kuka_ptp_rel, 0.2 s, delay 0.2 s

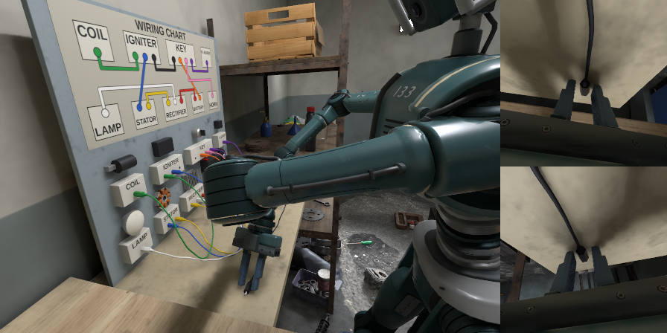R joints 87 54 -125 92 -122 77 -42, 448 -449 16, 3 -57 -82, 100 7 -1, 24. L joints 80 15 -115 94 70 -98 169, 407 149 16, 7 57 -82, -99 11 -1, 24. Torso joints 464. Base. Camera 201 580 471, 37 -87 -32, -93 -37 -6

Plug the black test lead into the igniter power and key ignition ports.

R: GRIP(0.0)
L: GRIP(0.0)
